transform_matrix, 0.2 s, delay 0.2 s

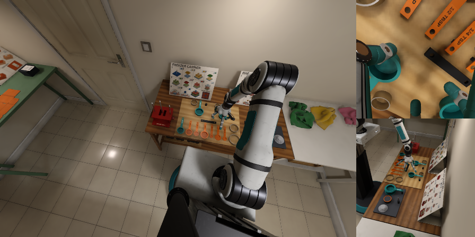R 574 24 90, 1 -1 -100, 14 99 -1, 91, tips 0 -54 146, 113 -37 129, 32 43 147, -31 43 147, -113 -37 129. Base. Camera 5 207 963, 45 14 -88, 31 -95 0
matrix: -0.990 0.143 0.010 0.574 0.143 0.990 -0.007 0.024 -0.011 -0.005 -1.000 0.090; gripper: 0.091; thumb: 0.000 -0.054 0.146; index: 0.113 -0.037 0.129; middle: 0.032 0.043 0.147; ring: -0.031 0.043 0.147; little: -0.113 -0.037 0.129
base: 0.000 0.000 0.000

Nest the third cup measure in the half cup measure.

matrix: -0.981 0.193 0.001 0.590 0.193 0.981 0.002 0.122 -0.001 0.002 -1.000 0.081; thumb: 0.000 -0.053 0.146; middle: 0.032 0.044 0.147; ring: -0.032 0.043 0.147; little: -0.112 -0.037 0.130
